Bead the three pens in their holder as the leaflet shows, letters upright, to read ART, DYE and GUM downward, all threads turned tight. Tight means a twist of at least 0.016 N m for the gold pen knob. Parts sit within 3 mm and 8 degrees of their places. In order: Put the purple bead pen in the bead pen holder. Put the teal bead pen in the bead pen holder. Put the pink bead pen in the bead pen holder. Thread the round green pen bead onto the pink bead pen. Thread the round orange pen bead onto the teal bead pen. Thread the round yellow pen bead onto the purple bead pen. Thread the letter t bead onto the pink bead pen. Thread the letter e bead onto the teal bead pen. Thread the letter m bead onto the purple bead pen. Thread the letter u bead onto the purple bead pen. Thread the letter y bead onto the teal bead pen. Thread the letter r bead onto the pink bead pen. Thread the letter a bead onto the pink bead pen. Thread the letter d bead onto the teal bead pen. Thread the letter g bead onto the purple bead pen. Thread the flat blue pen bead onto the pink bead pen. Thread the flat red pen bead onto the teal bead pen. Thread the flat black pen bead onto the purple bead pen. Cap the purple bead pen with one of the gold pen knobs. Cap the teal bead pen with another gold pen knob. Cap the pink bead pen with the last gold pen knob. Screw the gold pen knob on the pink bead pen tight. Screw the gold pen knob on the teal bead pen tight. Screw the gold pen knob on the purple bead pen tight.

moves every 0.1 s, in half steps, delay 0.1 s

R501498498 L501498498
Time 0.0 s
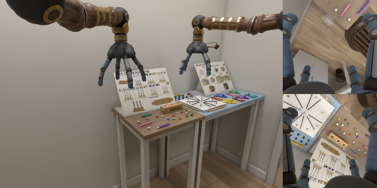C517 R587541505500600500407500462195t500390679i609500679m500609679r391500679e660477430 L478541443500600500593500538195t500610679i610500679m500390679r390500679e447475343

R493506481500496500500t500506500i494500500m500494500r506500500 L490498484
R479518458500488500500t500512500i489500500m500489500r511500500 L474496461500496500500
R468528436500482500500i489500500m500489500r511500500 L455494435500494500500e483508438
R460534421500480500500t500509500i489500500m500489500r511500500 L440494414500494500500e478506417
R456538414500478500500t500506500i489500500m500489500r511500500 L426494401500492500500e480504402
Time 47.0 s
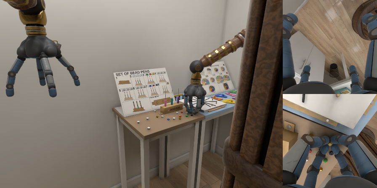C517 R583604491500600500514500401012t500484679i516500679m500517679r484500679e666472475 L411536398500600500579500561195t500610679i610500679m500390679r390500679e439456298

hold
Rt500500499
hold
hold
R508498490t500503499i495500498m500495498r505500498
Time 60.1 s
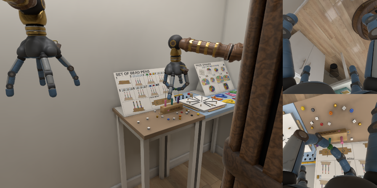C517 R552567489506599510411501546013t500484662i633500668m500516662r366500667e636508425 L411536398500600500579500561195t500610679i610500679m500390679r390500679e439457298

R457480527e493466597
R457482527e486466586
R461494524e478472561
R469504518
R485504508
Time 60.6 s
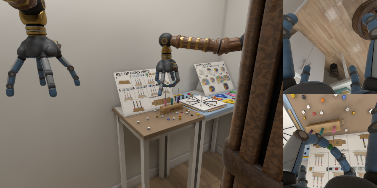C517 R540564497506599511411501546013t500484662i633500668m500516662r366500667e633500448 L411536398500600500579500561195t500610679i610500679m500390679r390500679e439457298

hold
hold
hold
hold
hold
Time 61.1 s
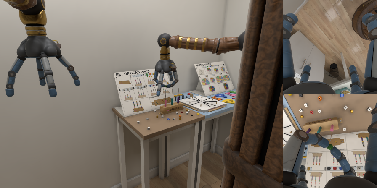C517 R539565497506599511411500546013t500484662i633500668m500516662r366500667e631499449 L411536398500600500579500561195t500610679i610500679m500390679r390500679e439457298

R502512500
R504522501
R504522499
R502516500
R504512499
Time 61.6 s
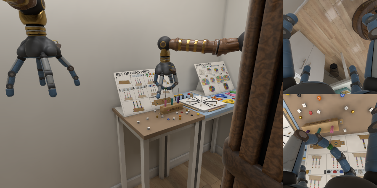C517 R539569497506599511411500546013t500484662i633500668m500516662r366500667e631499448 L411536398500600500579500561195t500610679i610500679m500390679r390500679e439457298

R504510499
hold
R501500498
hold
hold
R504514499
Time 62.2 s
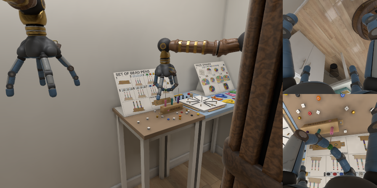C517 R539571498506599511411500546013t500484662i633500668m500516662r366500667e631500448 L411536398500600500579500561195t500610679i610500679m500390679r390500679e439457298

R504528499
R501534498
R501534498
R503534497
R502534500e495498505
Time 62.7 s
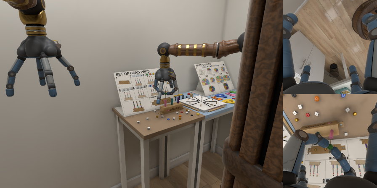C517 R539578498506599511411500546013t500484662i633500668m500516662r366500667e630500447 L411536398500600500579500561195t500610679i610500679m500390679r390500679e439457298

R502532500e494496508
R504528499i505500496m500499500
R503516497i502500499
Rt500499500i501500500m500501500
Rt500498500
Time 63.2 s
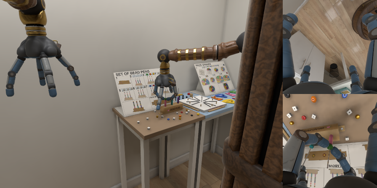C517 R539586498506599511411500546013t500484662i633500668m500517663r366500667e629500447 L411536398500600500579500561195t500610679i610500679m500390679r390500679e439457298

Rt500497500m500502500
Rm500502500
Rt500498500i502500499m500502500r499500499
Ri507500494m500502500r494500495
Ri507500494r491500493
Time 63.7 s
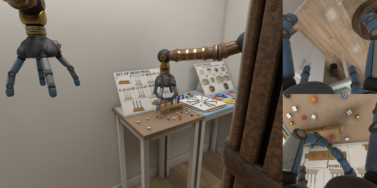C517 R539586497506599511411500546019t500481662i633500668m500519662r365500666e629500447 L411536398500600500579500561195t500610679i610500679m500390679r390500679e439457298

Ri510500492r491500493
Ri508500493r494500495
Rr496500497
Ri502500498
R502494500t500499500i505500496m500501500
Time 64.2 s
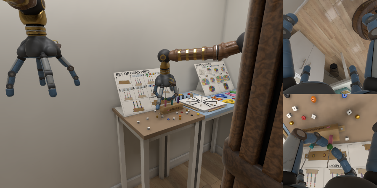C517 R539586497506599511411500546020t500480662i642500661m500520663r354500658e629500447 L411536398500600500579500561195t500610679i610500679m500390679r390500679e439457298

R502468500i505500496
R504438499
R504414499
R508406492500502500500e510494514
R531432474496514501500
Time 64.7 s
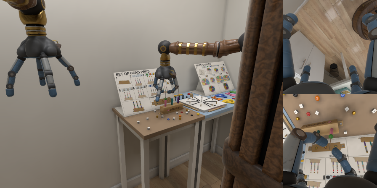C517 R539572497505599511411499546022t500479662i645500659m500521663r354500658e631500447 L411536398500600500579500561195t500610679i610500679m500390679r390500679e439457298

R552468452493524504500
R552490452493524504500
R540500463495518503500
R530506472494514501500
R529506474494514499500
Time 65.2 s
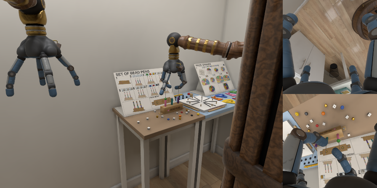C517 R549565487502600506421498561022t500479662i645500659m500521663r354500658e637506432 L411536398500600500579500561195t500610679i610500679m500390679r390500679e439457298

R529506474496514501500
R529508474496514501500e500512451
R525522475496512501500e518502479
R525540477498510500500e539494507
R528550479496510501500e550490521
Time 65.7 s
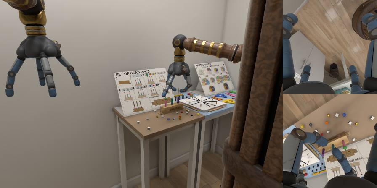C517 R555569481501600502429499570022t500479662i645500659m500521663r354500658e638509419 L411536398500600500579500561195t500610679i610500679m500390679r390500679e439457298

R523562484496508501500e539492517
R512584491
R503588495
R501572496
R501546496500500502500
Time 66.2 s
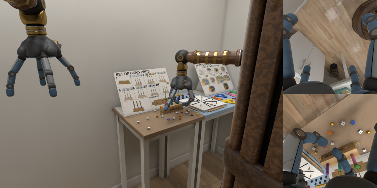C517 R559590478501600500432501574022t500479662i645500659m500521663r354500658e646508422 L411536398500600500579500561195t500610679i610500679m500390679r390500679e439457298

R504518499
R504502501
hold
hold
R501518498
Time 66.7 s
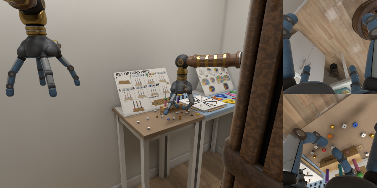C517 R559594478500600500432500574022t500479662i645500659m500521663r354500658e645508422 L411536398500600500579500561195t500610679i610500679m500390679r390500679e439456298

R501536498
R501542498
R502538500
R504530499
R504522499e487504491
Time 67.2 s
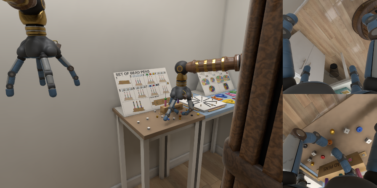C517 R558604478500600500432500574022t500479662i645500659m500521663r354500658e643509421 L411536398500600500579500561195t500610679i610500679m500390679r390500679e439456298

R502518500
R501516498
R503510497
hold
hold
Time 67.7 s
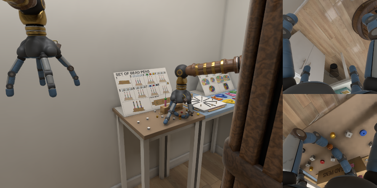C517 R559608478500600500432500574022t500479662i645500659m500521663r354500658e640509420 L411536398500600500579500561195t500610679i610500679m500390679r390500679e439457298

Rt500502500m500498500
Rt500504500m500495500
hold
Rt500504500m500495500
Rt500504501m500495500
Rt500499500m500499499
Rt500500499i499500500m500498498r502500502
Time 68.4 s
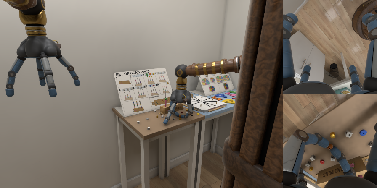C517 R559608478500600500432500574012t500484663i645500659m500516663r354500658e641509420 L411536398500600500579500561195t500610679i610500679m500390679r390500679e439457298

Ri498500502r504500503
R502500500t500503499i497500503m500497499r505500504
Ri499500501r504500503
Ri499500501r506500505
Rr506500505
